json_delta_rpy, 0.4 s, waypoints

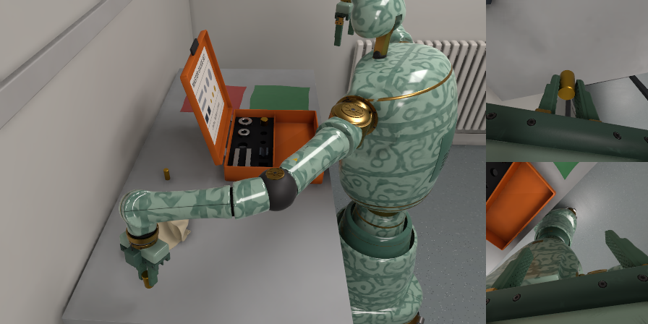R 294 -187 367, 0 0 -100, 0 -100 0, 110. L 355 775 84, -1 14 -99, -100 -1 0, 23. Base. Camera -151 1086 861, 45 -64 -62, -83 -56 -2

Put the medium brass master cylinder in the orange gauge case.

{"right": {"position": {"x": -0.1, "y": -0.4, "z": 0.0}, "rotation": {"roll": 0.0, "pitch": -0.1, "yaw": 0.0}}, "left": {"position": {"x": 1.5, "y": -47.9, "z": 44.4}, "rotation": {"roll": 0.1, "pitch": 0.0, "yaw": -1.0}, "grip": 0.00}}
